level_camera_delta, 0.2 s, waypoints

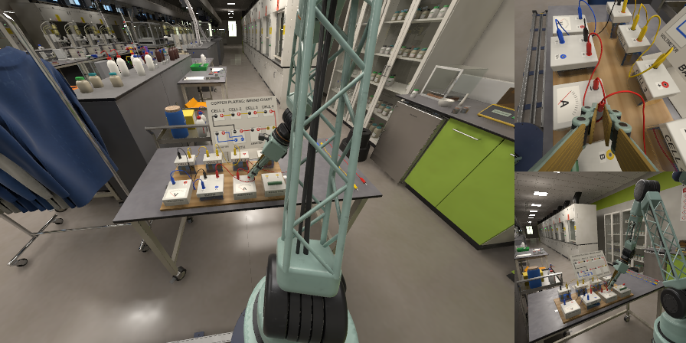R -22 549 670, -51 86 11, 21 0 98, 12. Base. Camera 646, 0 63 78, 100 0 0

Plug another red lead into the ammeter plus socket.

R499510500499500499488 B500500500
